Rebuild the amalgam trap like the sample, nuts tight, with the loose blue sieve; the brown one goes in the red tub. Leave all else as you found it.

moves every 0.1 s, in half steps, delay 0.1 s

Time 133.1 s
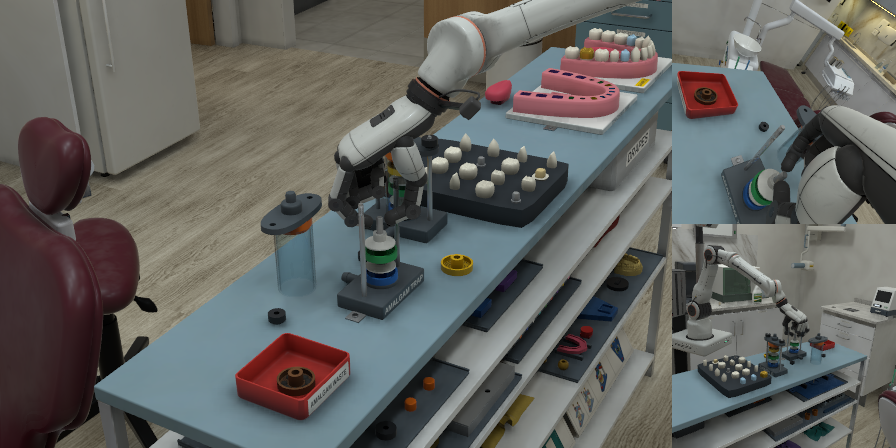C528 R511675580501600495400500490007t524546655i525585657m509563591r485560580l469559573e639579568

R539418520m500500509r500498509
R562436535m500499507l501499505
R581462543r500501505
R587484546m500500503r500500503l501500503
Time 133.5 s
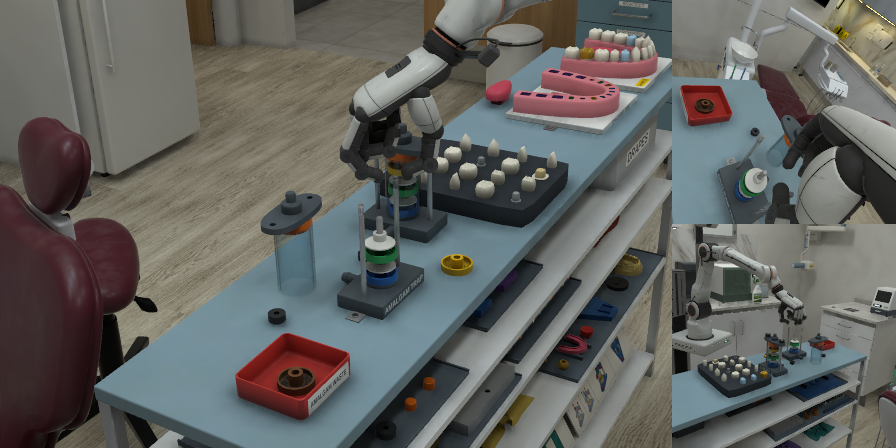C528 R519658584500600495400500491011t524544655i525590657m509562602r486558590l469555581e649576567

R587510546r500500503
R579534542r500499502
R557566530m500500501
R533590517r500499501
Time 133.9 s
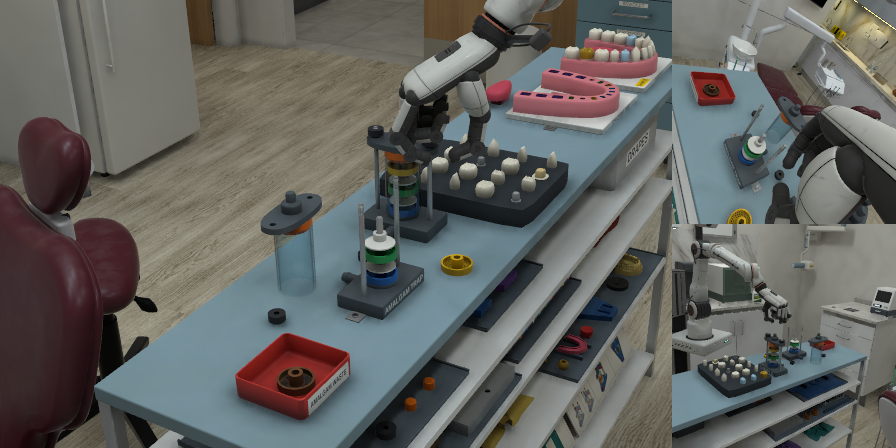C528 R539661595499600495400499491011t524544655i525590657m509562605r486558593l470555584e662574564

R517604507
R507602504
R502596500
R502594500
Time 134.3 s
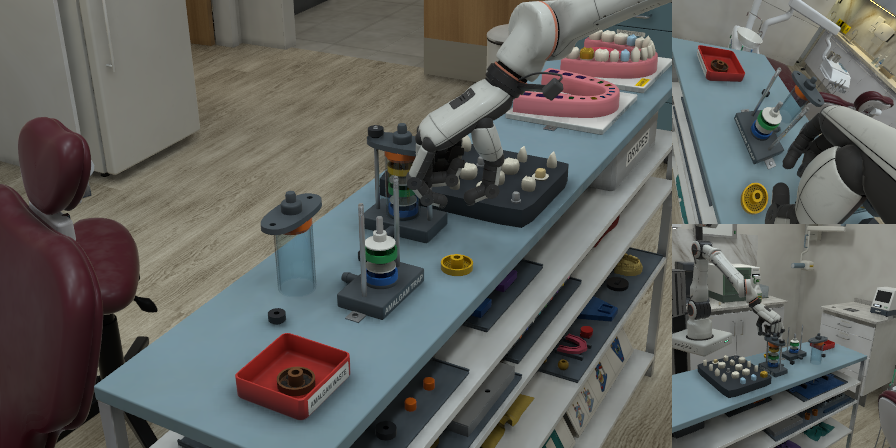C528 R542683596501600494400501490011t524544655i525590657m509561605r486557594l470555584e656575568

R502572500
R502548500
R502524500
hold
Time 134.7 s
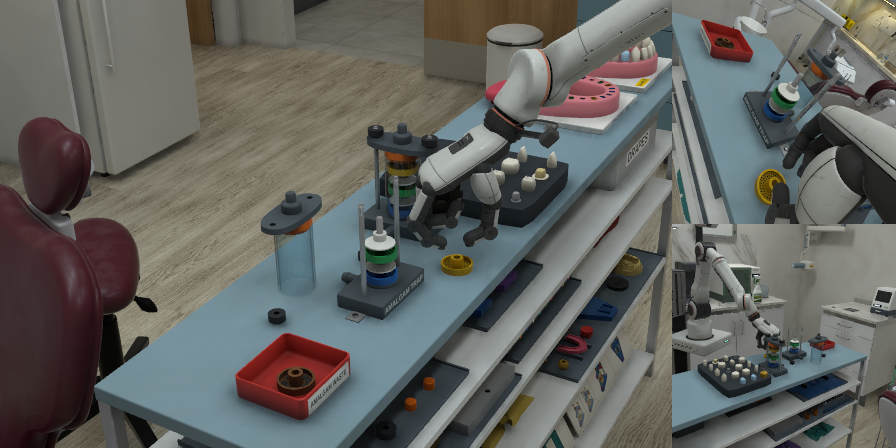C528 R542696596501600494400501490011t524544655i525590657m509561605r486557594l470555584e651576570

hold
hold
R500510500
R500518500
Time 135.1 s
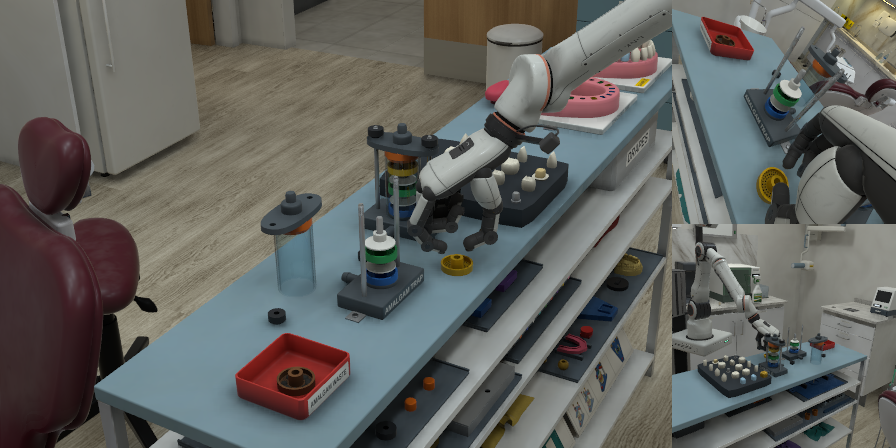C528 R542697596501600495400501490011t524544655i525590657m509561605r486557594l470555584e650576570

R500518500
R500512500
R502506500
hold
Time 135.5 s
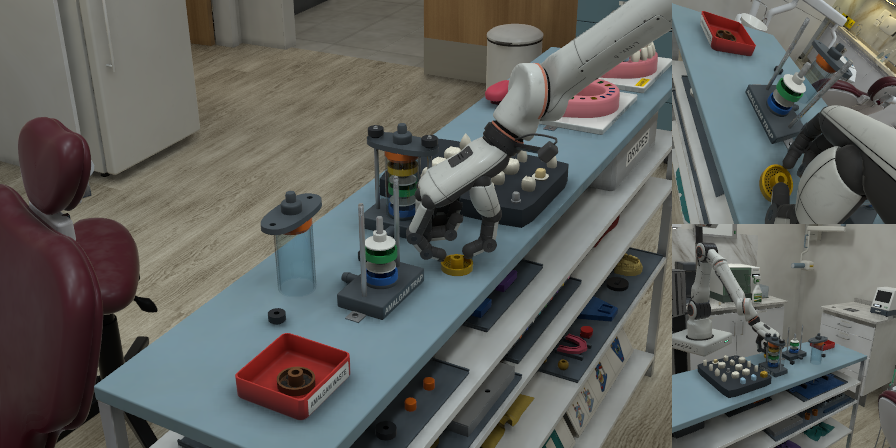C528 R542701596501600495400501490011t524544655i525590657m509561605r486557594l470555584e648577572

R502498500
hold
Rt500503500i500497500
Rt500505500i501495500
Ri501495500
Rt500503500i501494500
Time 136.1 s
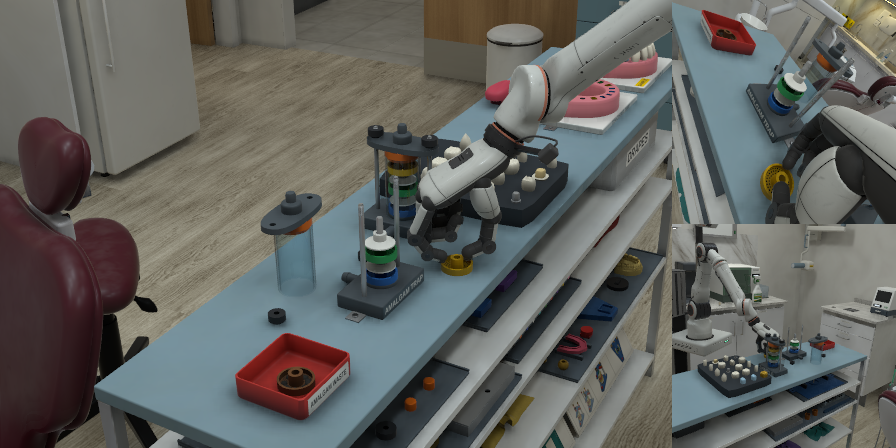C528 R542702596501600495400501490007t524546655i525588657m509561605r486557594l470555584e648577572

Rt500502500i500495500
Rt500502500i500494500
Rt500500499i500498498r500500499
Rt501502498i501497497m500500497r500501497l500500498
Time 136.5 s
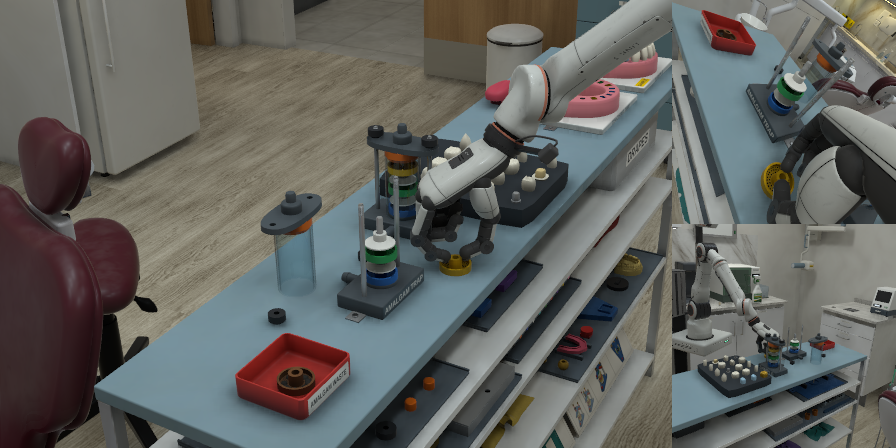C528 R542701596501600495400500490002t524548655i525582658m509562605r486557594l470555584e648577571

R502496500m500500495r500500496l501500496
R502476500t500504498i500496499r500500496
R502450500t500505498m500500495r500500496l501501496
R500422500m500500496r500500496
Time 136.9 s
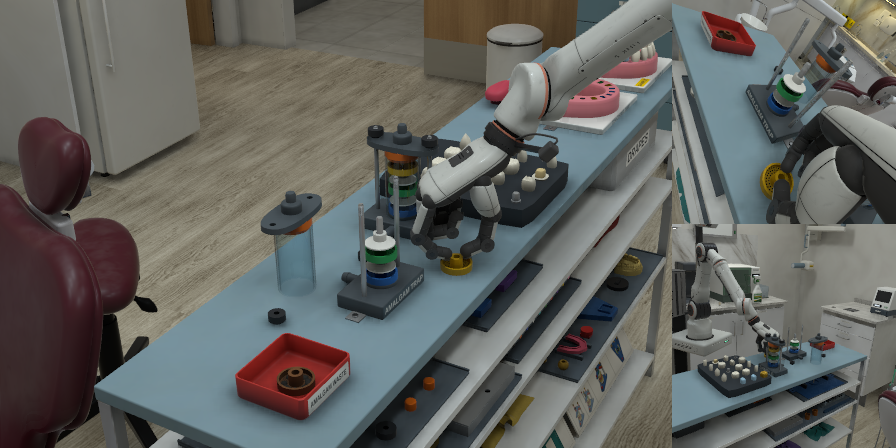C528 R542700597501600495400501490002t525548654i526582656m509562601r486557590l470555581e649576571

R502404500t501506498i501495498m500500496r500501496l500501497
R502396500t501507498i501494497m500500496r500501496l500501497
R500394500i501493497m500500496r500501496l500501497
R498394498m500500496r500501496l501501497
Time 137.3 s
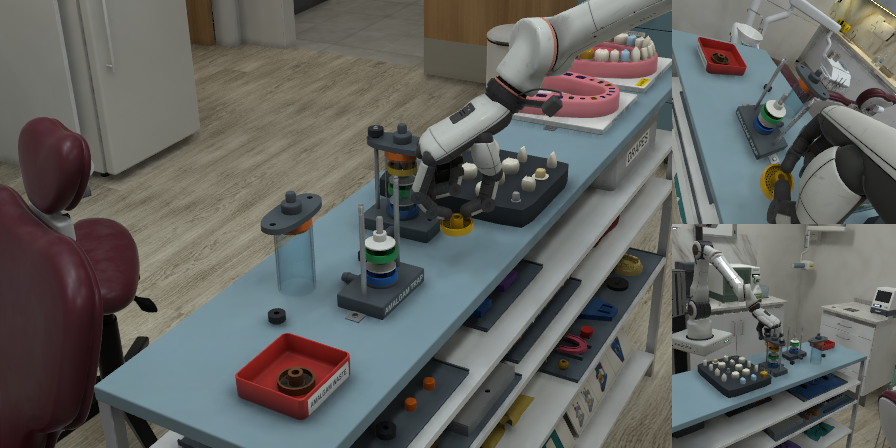C528 R542680597500600495400500490002t524549654i526582657m509562596r486558585l470557577e658574567

R491398494m500501496l500501497
R465416479t500508497r499501497l500501498
R436438463
R420462453m500501498r499502498l500501499
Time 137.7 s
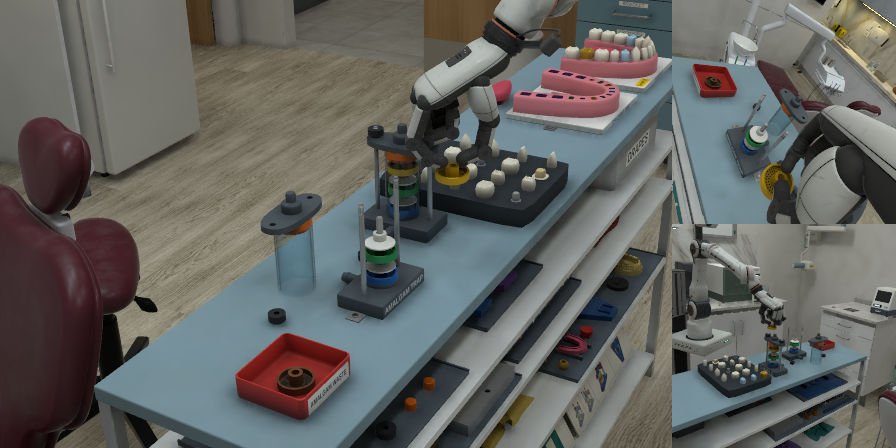C528 R538659595500600495400500491002t524549655i526582657m509563591r486558581l469558573e662574564

R414474452
R412482450
R416494451
R444532466
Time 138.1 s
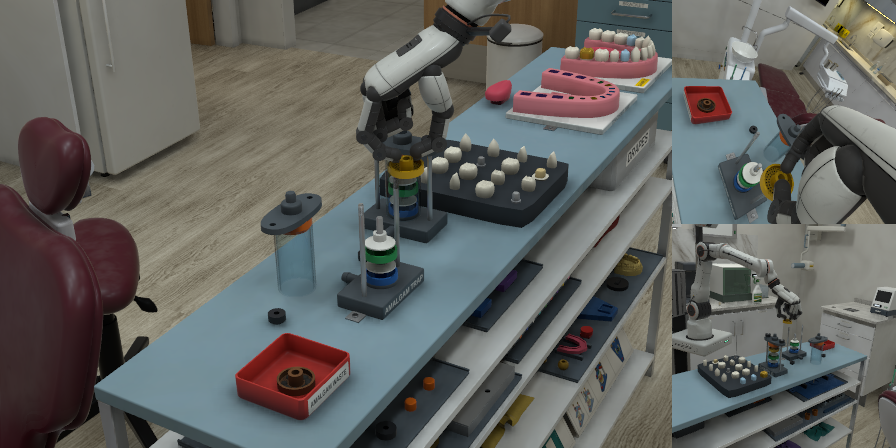C528 R517652583502600495400502490002t524549655i526582657m509564589r485560580l469559572e645577567

R471568482
R493572495
R502552500
R504528501
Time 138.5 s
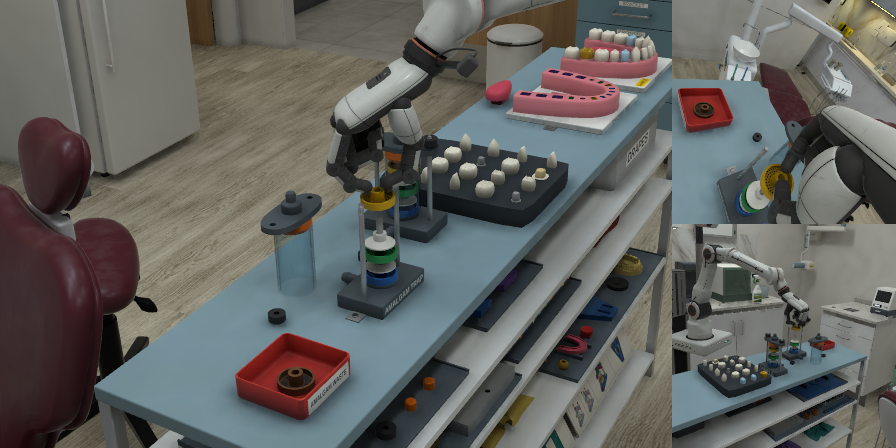C528 R511664579502600495400501490002t524549655i526582657m509564589r485560580l469559572e640579568

Rt501506497i501494497r500501499
Rt502504498i501496498
Rt501504498m500500502r500500501l501499501
Ri501497498m500500503r500500502l501499502
